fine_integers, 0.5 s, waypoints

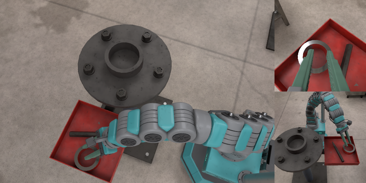R 637 324 866, 54 40 -74, 60 -80 1, 27. Camera 434 361 1666, 14 -36 -92, -93 -36 -1
63749,32401,86628,-25984,-8712,-10107,2717

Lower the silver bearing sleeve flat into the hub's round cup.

63449,33401,87019,-25769,-9355,-9594,2717
